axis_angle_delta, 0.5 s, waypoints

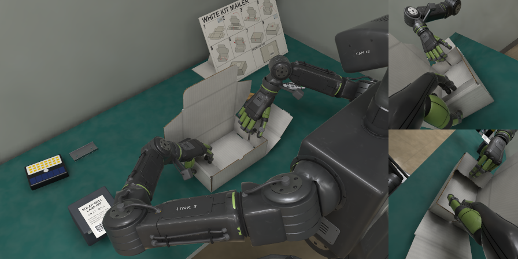R 410 -181 70, -3 -24 -97, 12 96 -24, 0, tips 64 96 80, 23 80 105, 5 84 111, -13 78 106, -31 68 91. L 425 92 54, 0 -22 -98, 0 98 -22, 44, tips 15 -25 124, 24 -84 126, 6 -85 125, -10 -41 61, -22 -39 57. Base. Camera -130 599 989, 53 -46 -71, -66 -75 0

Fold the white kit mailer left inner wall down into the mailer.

right position: 0.0 -0.2 -0.7; rotation: -0.82 0.52 -0.25 1.6; thumb: 0.0 0.0 0.0; index: 0.1 0.3 0.2; middle: 0.0 0.0 0.0; ring: -0.1 0.3 0.2; little: 0.0 0.0 0.0
left position: 0.0 0.0 0.4; rotation: -0.99 0.14 -0.02 5.7; gripper: 5.5; thumb: 0.0 0.8 0.1; index: 0.0 -0.6 0.0; middle: 0.0 -0.6 0.0; ring: 0.0 0.0 0.1; little: 0.1 0.0 0.1
base: 0.0 0.0 0.0
